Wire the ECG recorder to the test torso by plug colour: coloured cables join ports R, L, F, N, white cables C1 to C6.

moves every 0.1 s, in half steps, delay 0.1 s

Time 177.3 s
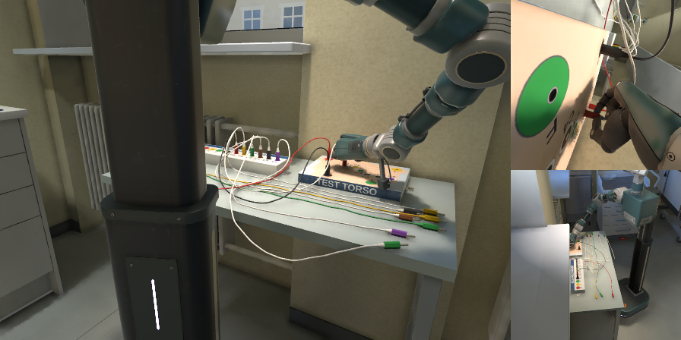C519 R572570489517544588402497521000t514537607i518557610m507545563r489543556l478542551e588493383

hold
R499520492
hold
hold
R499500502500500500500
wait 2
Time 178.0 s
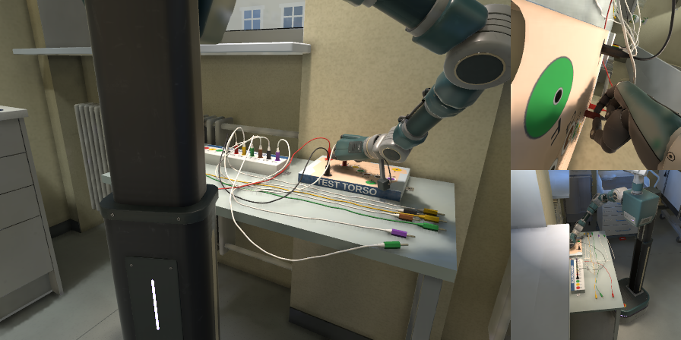C519 R572570489517544588402496521000t514537607i518557610m507545563r489543556l478542551e589493383

hold
R498498499
hold
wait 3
R498510496498500499500t506523483i506476480m500500501r500500501
R499518492t504512493i503487489m500499505r501498503l500500502
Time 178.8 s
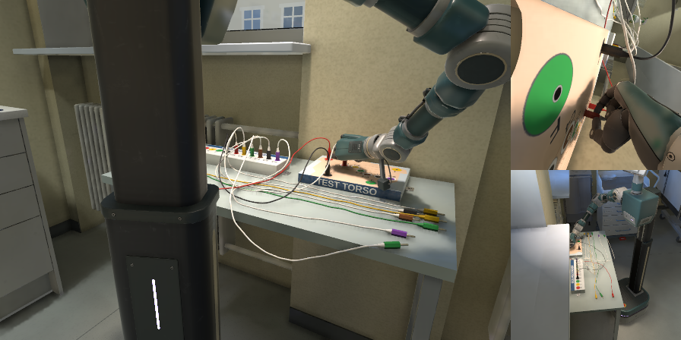C519 R572570489517544588402496521000t514537607i518557610m507545563r489543556l478542551e588493382

R499518492496500499500t503499499i500502496m499499509r500499505l501497505
R498514493t503493500i499507498m499501507r500499505l501497507
R497504498t504492500i499507498m500500506r500499504
R497492498503500500500t501493501r500500502l500500504
R495488496t500498500i500501500r500500502
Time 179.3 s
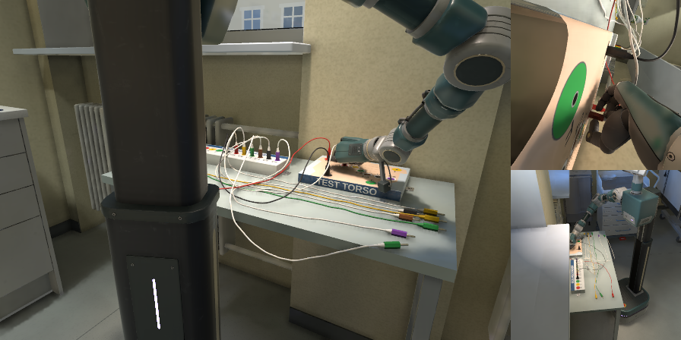C519 R572572488517545588402497521010t518529606i518565607m506544573r490541563l478539559e588493383

R496488495r500500502
R496486489r500500502
R495486476498498499500
R490476460492496497500r500499501
R492464448485490493500
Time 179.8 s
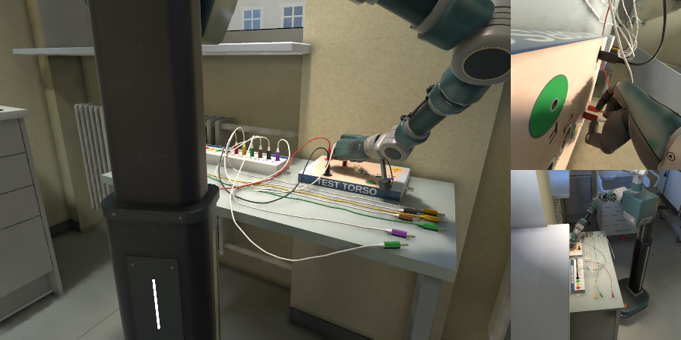C519 R571568484517546587402498520010t517529606i518565608m507544574r490541565l478539560e590488379

R497456438473482489500
R505456431463476486500
R516466429455472483500
R527480428452470484500
R536492427449468481500
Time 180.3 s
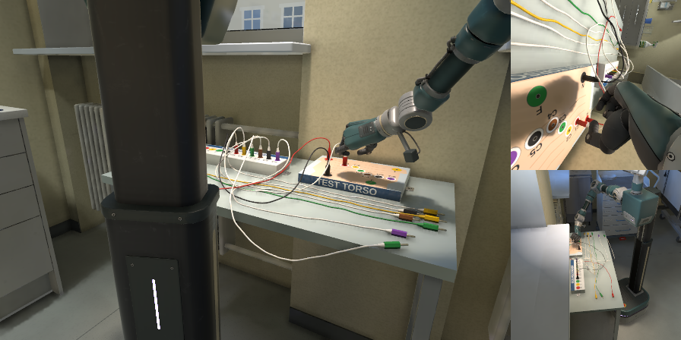C519 R573560467507569572401512498010t517529606i518565608m507544574r490540566l478539560e597461381

R544504423443466479500
R551512420440464477500
R556516417437462474500
R557518412435460473500
R558518411431460472500
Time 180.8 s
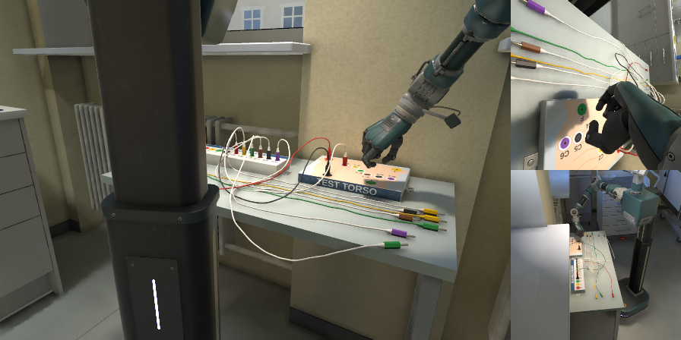C519 R585564446507595532411520459010t517529606i518565608m507544574r490540566l478539560e598460382

R556520414432460473500
R551522420437462474500
R544528426443466476500
R536536437453474479500
R526542449464480485500
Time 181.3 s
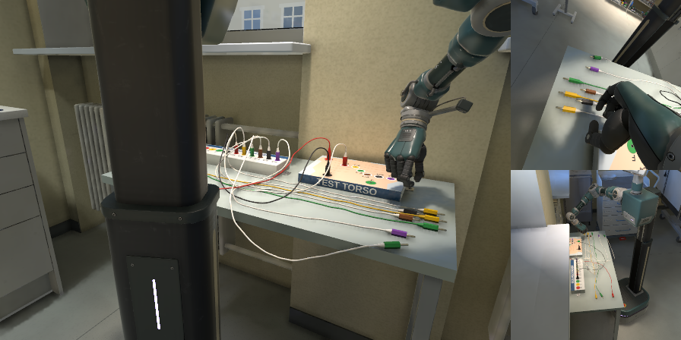C519 R598570425523596487431507428010t517529606i518565608m507544574r490540566l478539560e595475388

R517542465477486490500
R510536477486490495500
R505526486492496497500
R502516491
R500506497498498499500
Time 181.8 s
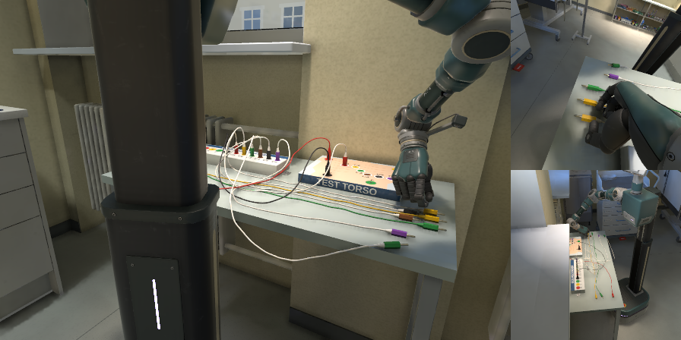C519 R602578419529593477436500423010t517529606i518565608m507544574r490540566l478539560e593483391

hold
hold
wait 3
R498498496
hold
hold
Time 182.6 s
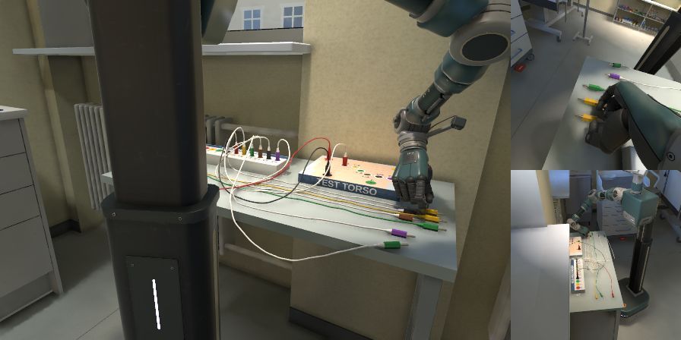C519 R602578418529593477437500422010t517529606i518565608m507544574r490540566l478539560e593483391

hold
R498506499500502500500
R498514499
R498520499
R498520499
R497516498
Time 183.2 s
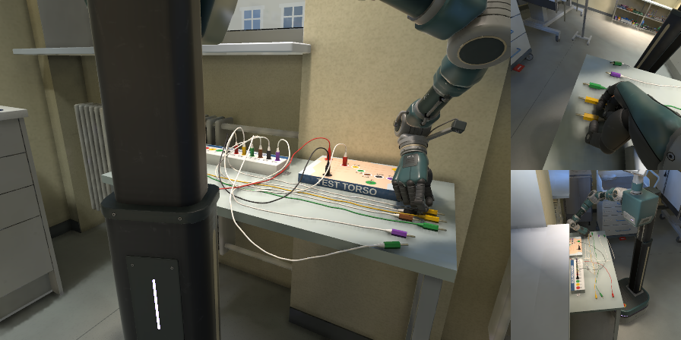C519 R602581418529593476436500423010t517529606i518565608m507544574r490540566l478539560e592485392

R497510498
R497506498
hold
Rm499500501r500501501
hold
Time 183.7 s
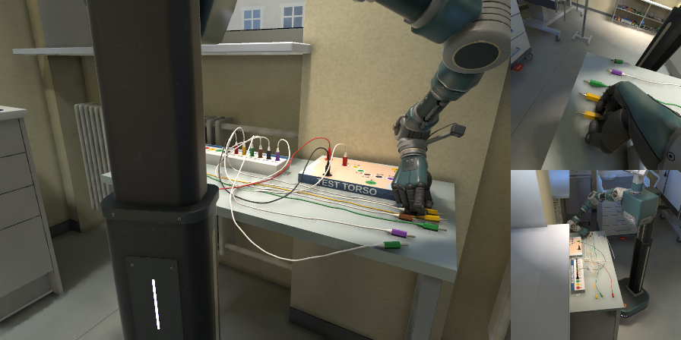C519 R602582418528593476436499423010t517529606i518564607m506544574r490540566l478539560e591487392

Ri499501501
hold
hold
hold
Rm501500500
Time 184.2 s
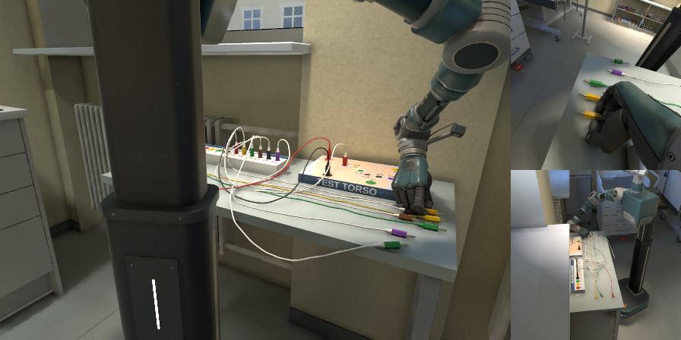C519 R602583418528593476436499423010t517529606i518564607m506544575r490540566l478539560e591487392

Rt500505500i500496501
hold
Ri500495500
Rt500502500i501495500
Ri501495500
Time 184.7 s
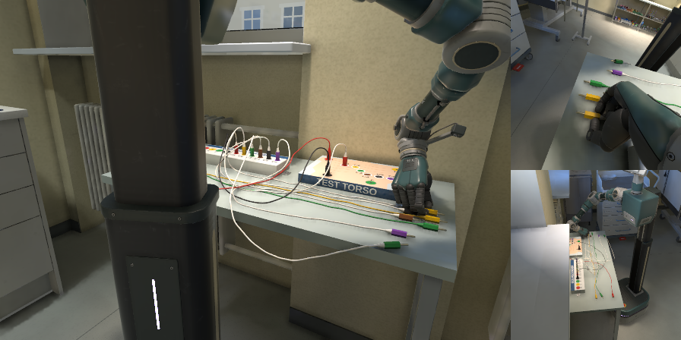C519 R602582418528593476436499423003t517534606i518559608m507544574r490541566l478539560e591487392

Rt500499500i500499500
Rt501504497i501495497m500500499r500500498l501500499
Rt501512493i502489493m500500497r500500497l501500497
Rt502518489i503485489r500500497
Ri503485490m500500497r500500497l501500497
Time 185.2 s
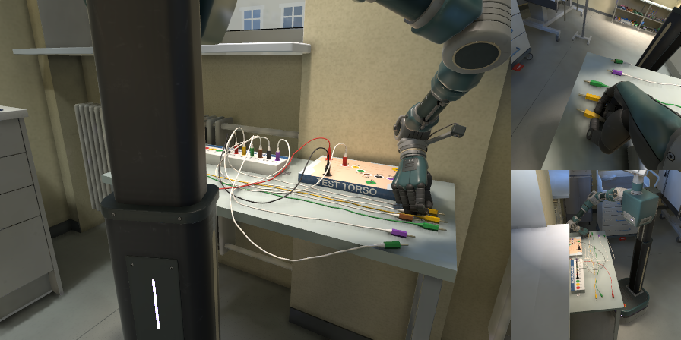C519 R602583418528593476436499423001t518534606i519557607m507544573r490541565l479539559e591487392

Rt502518490i504483490m500500497r500500497
Ri503483489m500500497r500500497l500500498
Rm500500497r500500497l500500498
hold
Rm500500497r500501497l500501498
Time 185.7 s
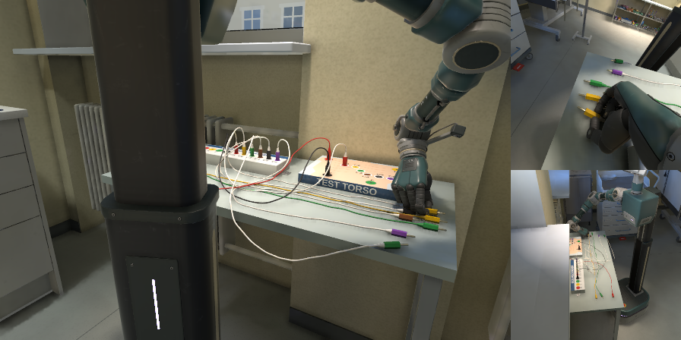C519 R602583418528593476436500423000t519535606i519557608m506544568r490540560l479539554e591487392

hold
Rm500500497r500501498l500501498
hold
R498502499t501518490m500501498r500501499l500501499
R496496499
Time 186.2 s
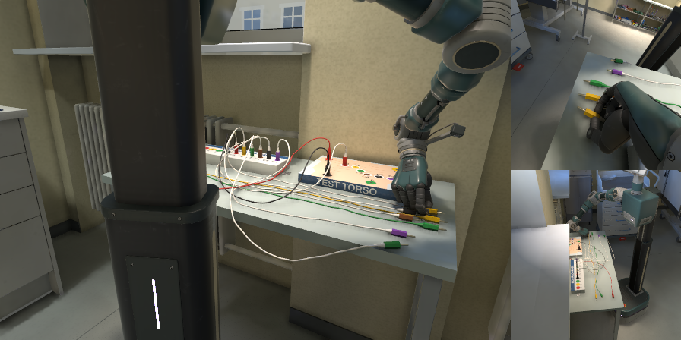C519 R602583418529593476436500423000t519535606i519557608m506544564r490541557l478541552e591487392

R494486501
R494472505503502502500t501516491i503483489m500500499r499501499l500501499
R489460514510506510500t501511494i502487492
R485452526518510519500t500507496i501491494m500501498r500501499
R482450539529512527500t500507497m500501499r500501499
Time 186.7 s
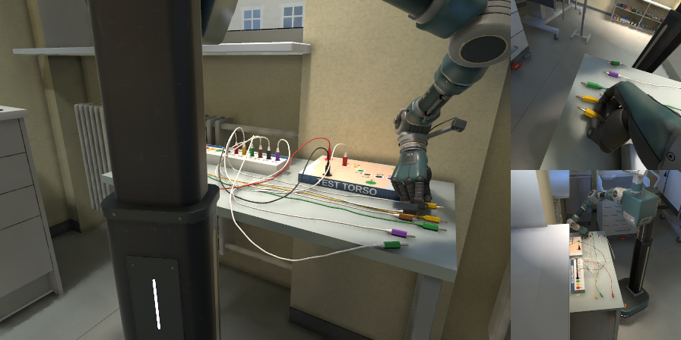C519 R600577421524595480435500424000t518536606i519557608m506545563r490543556l478542551e593481390

R480452553539516538500t500509496i502489493
R478454561549520545500t501511494i503487492
R475456566554524548500t501513493i503486491m500499501
R474460573556524548500t501515492i504484489
R472466579559526545500t501517490i504483487
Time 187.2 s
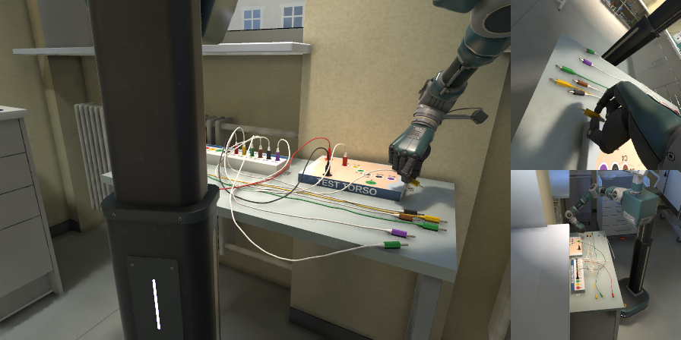C519 R594566437490598516423502437001t518535606i518557608m506545562r490543555l478542550e596471385

R468474589560528540500i504482487
R464480596562532535500
R461488604563536530500e494530498
R460494608561538526500
R461500604556536522500
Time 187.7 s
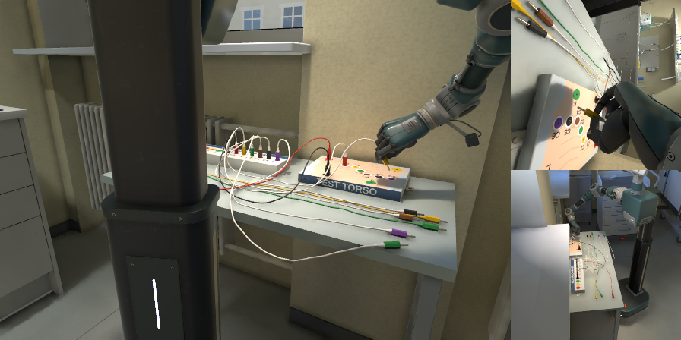C519 R586559463474570566408504461000t518535606i519557608m506545563r490543555l478542550e595475384

R464508593548534519500
R470514575539528515500
R473516555529520512500
R481516535518512506500
R487512520510506503500t501516491i504483487
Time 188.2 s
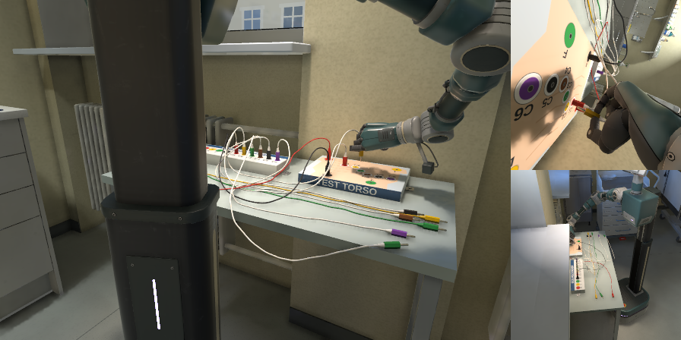C519 R579561484485540590401500484000t518535606i519557608m506545563r490543555l478542550e589491385

R493508510t501511494i503487491m500501499
Rt500507497i502491494
hold
hold
R500506497504502495500m500499501
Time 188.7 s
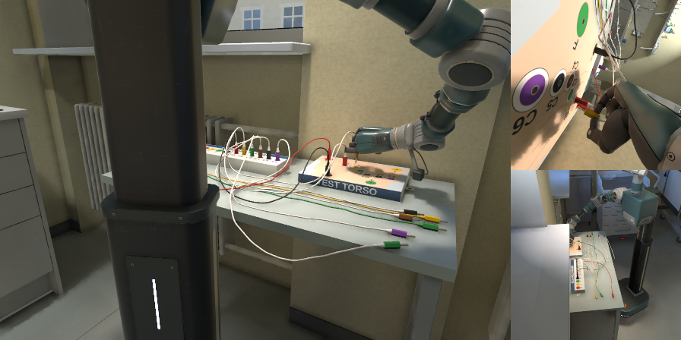C519 R578562486486538592401500485001t518535606i519557608m506546562r490543555l478542550e588493385

R500512497508502493500
R497514498508500493500
R497512498
R496510499
R497508498
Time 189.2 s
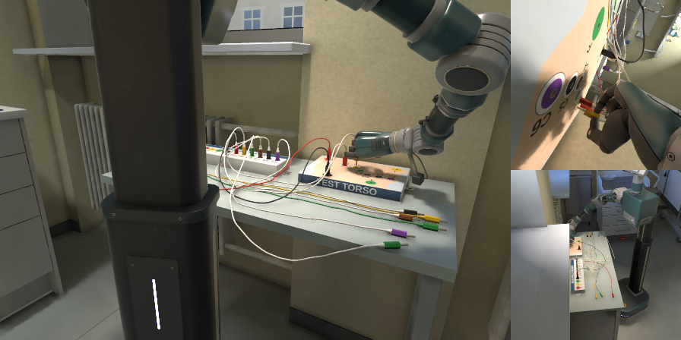C519 R579565486488534593401504486001t518535606i519557608m506545563r490543555l478542550e587496385

R498506496
R500506493
R499504492
R500504490t500509496i502489493
Rt501511494i503487491
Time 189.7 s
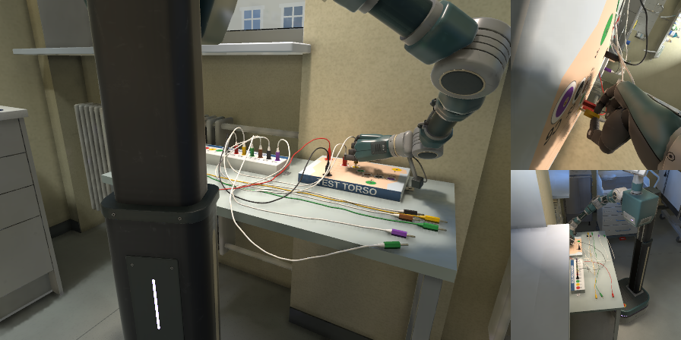C519 R578567485488534593401504486001t518535607i519557608m506545563r490543555l478542550e586497385

Rt501514492i502486490
Rt502516491i503484489
Rt503517490i504483488
Rt503518489i504482487
hold
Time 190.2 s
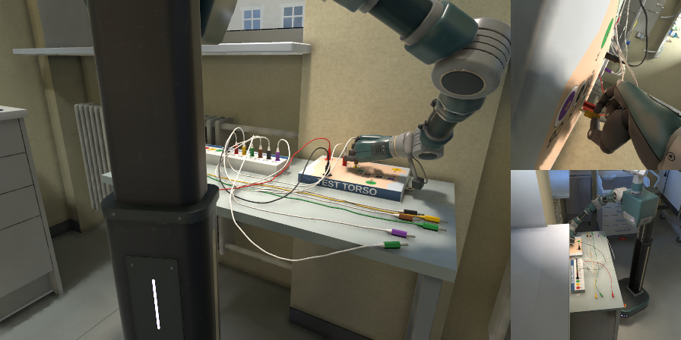C519 R579567485488534593401504486001t517535607i519556608m506545563r490543555l478542550e586497385

hold
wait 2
R497502498501500496500t503523485i505479483r500500501
R497506498t504524484i506478482
R498512496501500496500
R499518494t504524483
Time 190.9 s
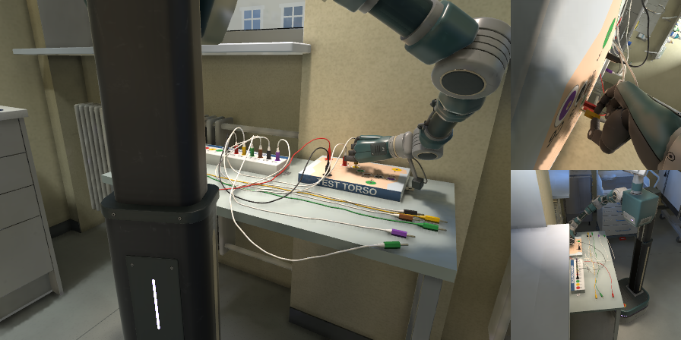C519 R578568485489534593401506486001t517535607i518557608m506545563r490543556l478542551e586497385

R499520494
R499522492
R499526492
R500522493
R499520492
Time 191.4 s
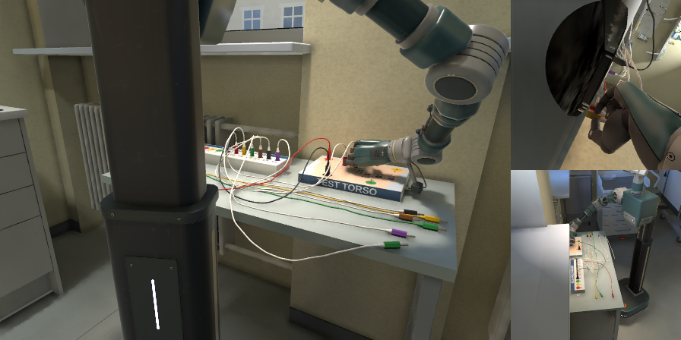C519 R578570484489533594401506486001t515535607i518557608m506545563r490543556l478542551e585500386

hold
hold
R500500500500500500500
hold
hold
R498500499
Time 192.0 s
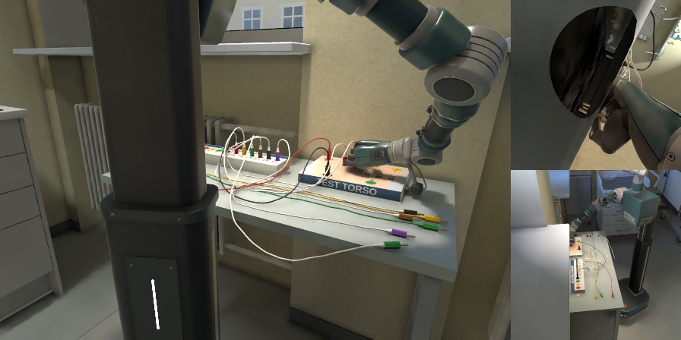C519 R579571485488533594401506486000t515535607i518557608m506545563r490543556l478542551e585500386

R497498498500500500500
hold
hold
hold
R498498499
R497498498
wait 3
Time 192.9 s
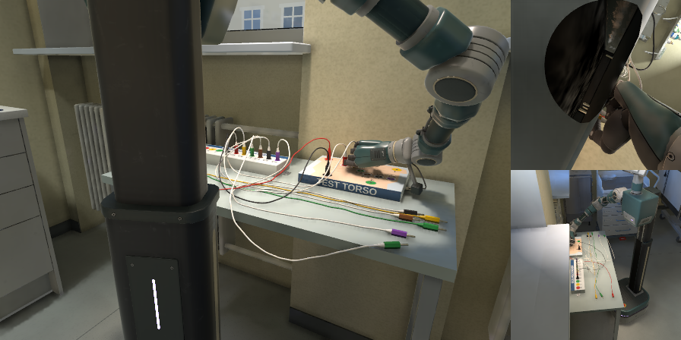C519 R578571484488533594401505486000t515535607i518557608m506545563r490543556l478542551e585500386

R499506494500500497500t504516491i503485491
R499514492t501503499i501497499
Rt500499500i500501500
R499510494t501498500
R498496499t501498499i500502499
R497490500t500497500i499503500
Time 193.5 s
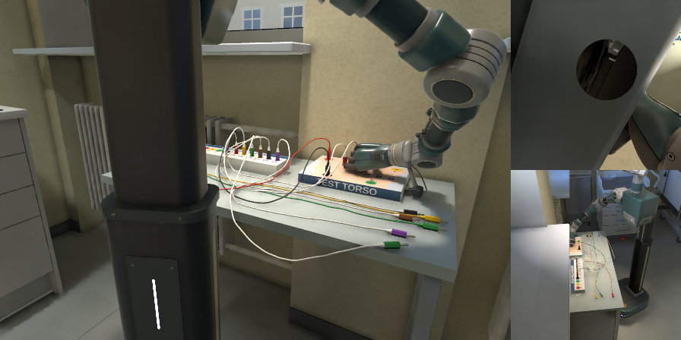C519 R579572484489533594401506486003t515533607i518558608m506545563r490543556l478542551e584500386

R498488496t501495500i499507499m500499503r500498502l500498502
R498488489i499505500m500499507r500499503l500499503
R501484478t502498500m500498507r500498507l500499503
R503478467497498498500t502500500m500500506l501497504
R505468451489494492500m500500505r500500504l501498505
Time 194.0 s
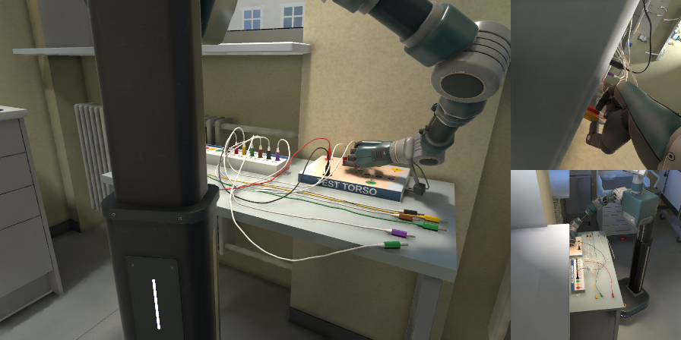C519 R579569480488534593401507485010t517529607i518564608m506543571r490541563l478540555e587496382

R504458435481488483500r500500502l500500503
R499454416469480474500r500500502l500501503
R492458401460476467500
R485472385450470460500r500499501
R480488371447468454500
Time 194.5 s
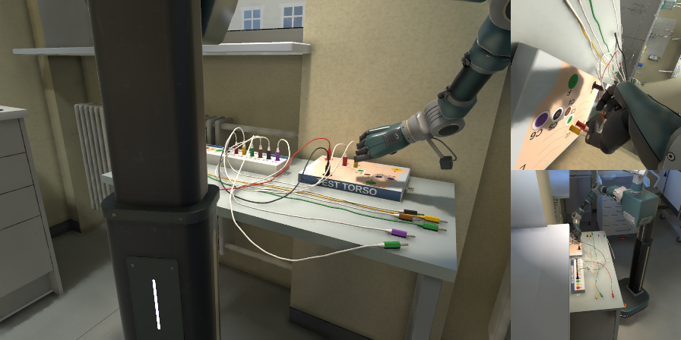C519 R578561459485562577409522465010t517529607i517564608m506543574r490541565l478540559e597462380

R476500363445466453500l501499500
R474506357442464454500
R474510357441464452500
R472512358442466451500e477438616
R471512367445468453500e472470629
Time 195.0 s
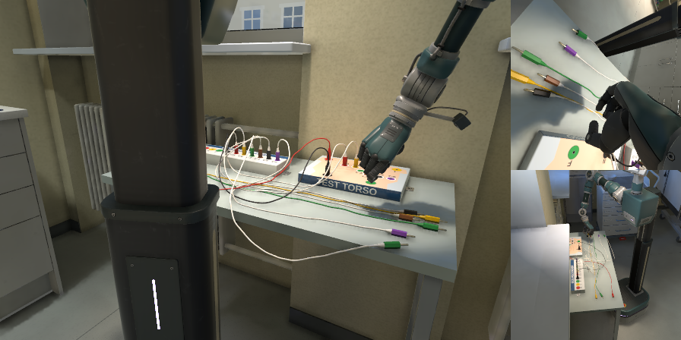C519 R572564422501593536437528428010t517529607i517564608m506543574r490540566l479539559e595435399

R472512375449468458500e468504631
R479510409461476468500e477524593
R490508447479488481500e490526543
R497504475490496490500e500516510
R496502482494498495500e502514501
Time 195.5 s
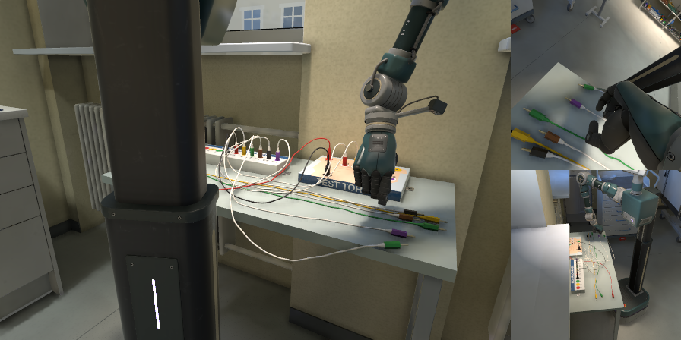C519 R568566402519598511456518412010t517529607i517564608m506543574r490540566l479539559e590437419

R494502485494496495500e503514500
R494502485494496495500e504514498
R495504484494496495500e506514495
R493504482494498495500e511518483
R495504484495498494500e515522471
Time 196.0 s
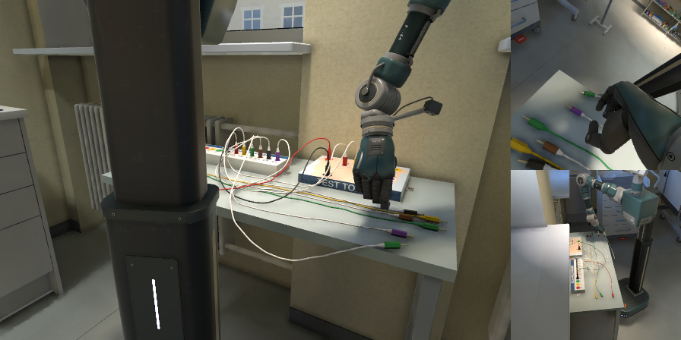C519 R567567398522597506459515410010t517529607i517564608m506543574r490540566l479539559e591441419

R493502482494496495500e518524461
R491504483495496496500e526534429
R491504483495496496500e532546396
R498502483495496494500e530556372
R509498482496496492500e518570335
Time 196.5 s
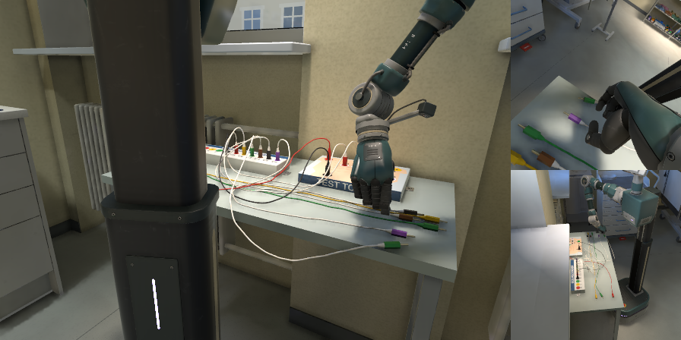C519 R567568394526597502463512408010t517529607i517564608m506543574r490540566l479539559e597450399

R509500482496496492500e495596305
R492506484495496494500e466630303
R476518472487494490500e454632366
R471532455479488484500e456614436
R480540454479486481500e465586476
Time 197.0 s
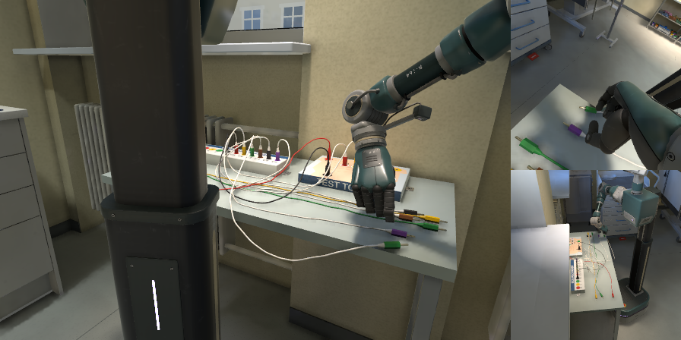C519 R566571386534594495468506405010t517529607i517564608m506543574r490540566l479539559e591478362

R487540467485490486500
R493532480490494493500
R495522486495496496500
R498512493497498498500
hold
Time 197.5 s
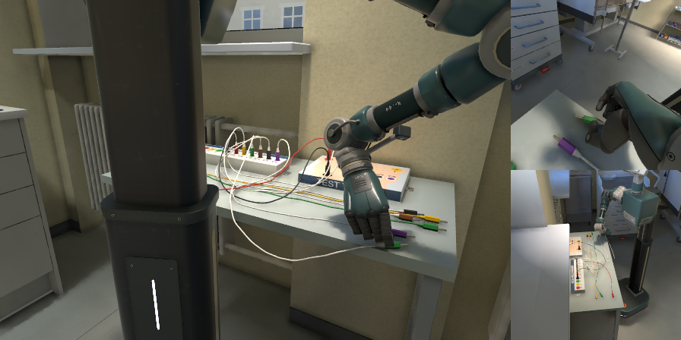C519 R564578381541591489474500403010t517529607i517564608m506543574r490540566l479539559e586488360

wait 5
R499500502
hold
hold
hold
R496506502500490500500
R495514504500482500500
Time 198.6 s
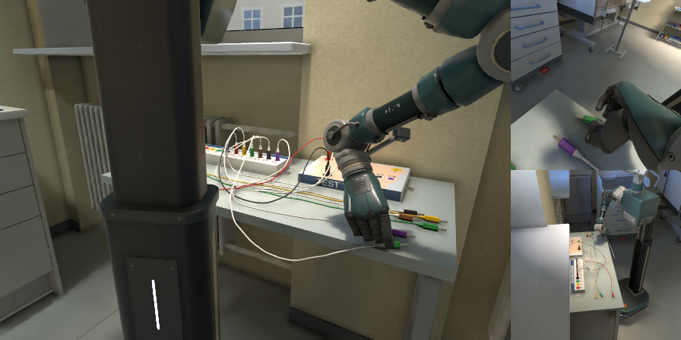C519 R565579381541591490476500403010t517529607i517564608m506543574r490540566l479539559e585489360

R495520504500482500500
R498520503500488500500
R499516502
R499512502
hold
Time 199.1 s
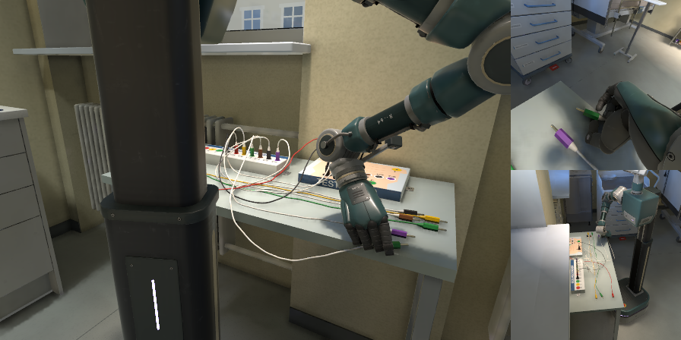C519 R564583382541591494485500401010t517529607i517564608m506543574r490540566l479539559e583493360

hold
R498500499
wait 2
Rt500505500i501495500
hold
Ri501495500
Rt500502500i501495500
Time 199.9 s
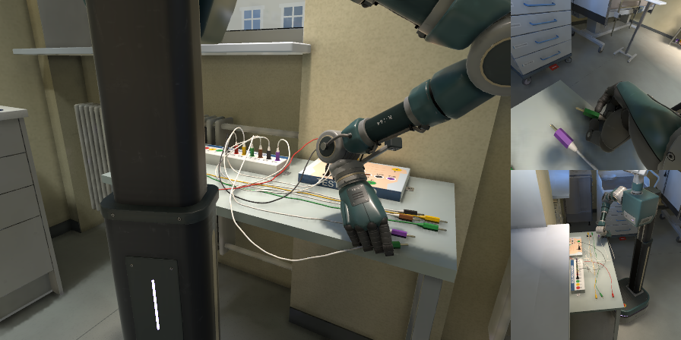C519 R564583382541591494485500401003t518533607i518560608m506543574r490540566l479539559e583493360

Rt500500499i500497498
Rt500507495i501491494m500500498r500501498l500501498
Rt502515491i503486490m500500497r500500497l500500497
Rt501512493i502489494m500500497r500500497l501500497
Rt501509496i501492497m500500497r500500497l501501497
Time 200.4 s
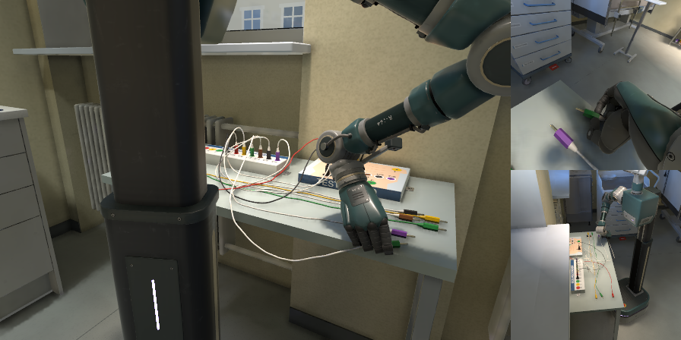C519 R564583382541591494485500401000t518534605i519557606m507543571r490540563l479539557e583493360

Rt501507497i501493498m500500497r500500497l501501498
Rm500500497r500500497l500500498
Rm500500497r500500497l500500498
hold
Rm500500497r500501498l500501498
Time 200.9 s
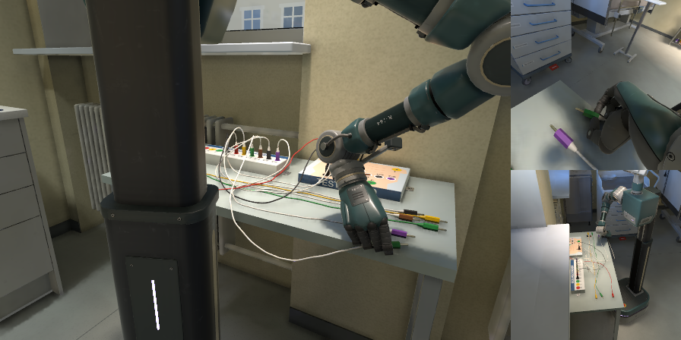C519 R564583382541591494485500401001t518535606i518557608m507543566r491540558l479540553e583493360

hold
hold
R497498500m500501498r499501499l500501499
R497492500
R496482505502502501500t501509496i502491496m500501499r500501499
R496470512504504505500
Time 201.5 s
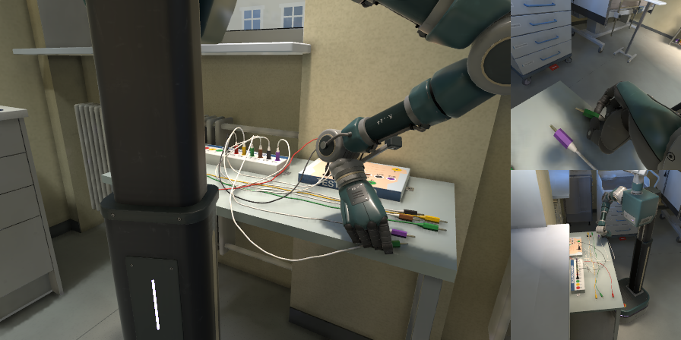C519 R564582382541591494485500401001t518535606i519557608m507544563r490542557l478542551e584492360

R499462524507512513500
R504456541512522524500t500509496i501491495m500501500r499502499
R508458552516528532500t500510495i501490494
R510464556519528535500e540400533
R510472556519528535500t501512494i502488493e523424510
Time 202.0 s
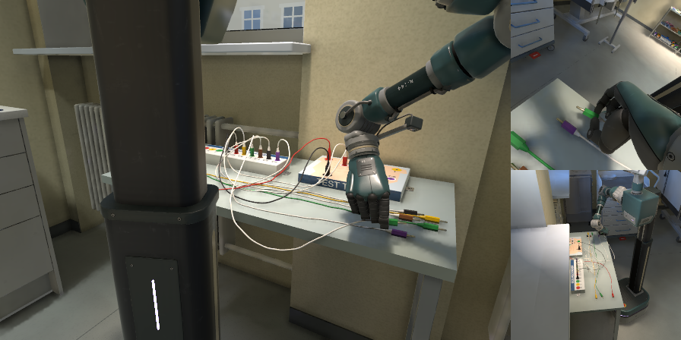C519 R565572392521598499467506406001t518535606i518556608m507545563r490543556l478542551e593474366

R510474560521530536500t502514492i503486491e494478462
R514470571524536544500t502516491i501484490e458544410
R520464583531544551500t503518489i499484489e432594398
R520466593536546555500t503519488i503482487e435602433
R518470602538546552500e454584478
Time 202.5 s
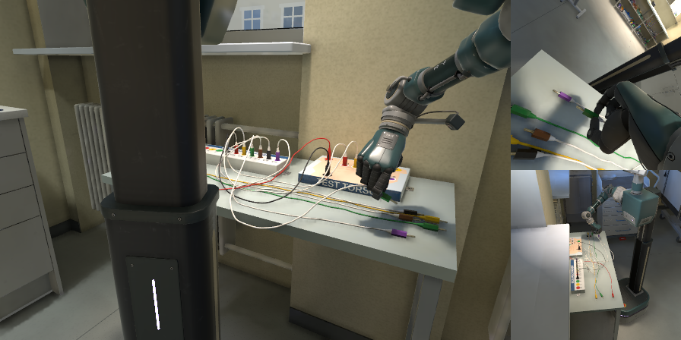C519 R567564411485597521436507424001t518535606i518556608m507545563r490543556l478542551e584483350

R519478613542546544500e468570506
R522484623545548537500e475562516
R523490631549550528500e475564523
R526494638553550523500
R524496639553550520500
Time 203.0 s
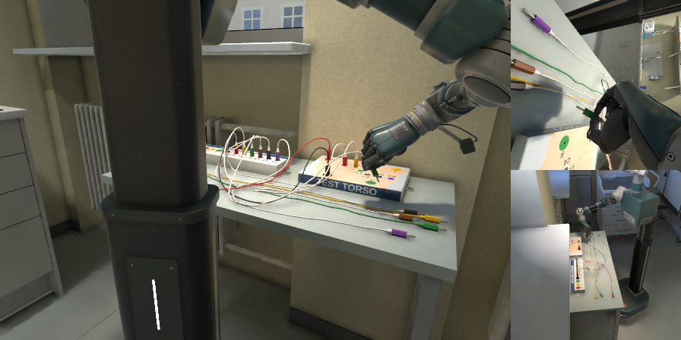C519 R574559444476572565409506459001t518535607i519556608m507545563r490543556l478542551e576500354

R522500635551548519500
R518506622545544517500
R514512604537536514500
R507516576527528508500
R503516552518520503500
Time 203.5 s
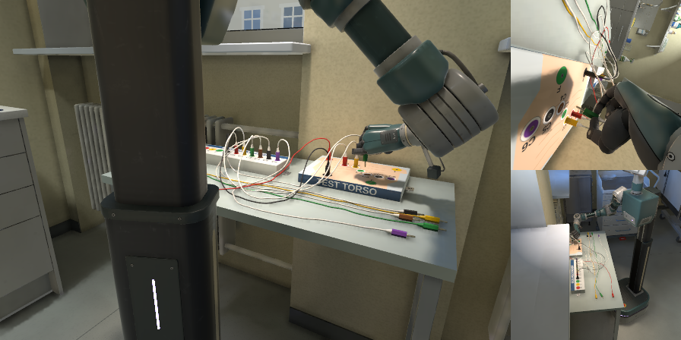C519 R580560473495543590400501494001t518535607i519556608m507545563r490543556l478542551e565518366

R499514527510512503500i504483488
R499510514t501515492i503487491m500500499
Rt501510495i502491494r500500499l500501499
Rt501509495i502492495
hold
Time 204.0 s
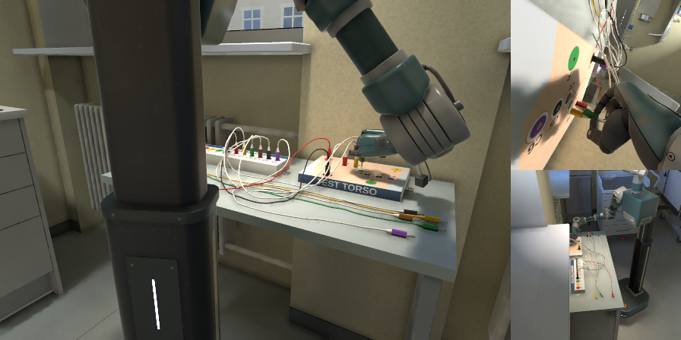C519 R580562477499538592400500499001t518535607i519556608m507545562r490543555l478543550e563521369

Rl500499500
hold
hold
R496502499508502499500
R496506499515502497500
R493510500517500498500
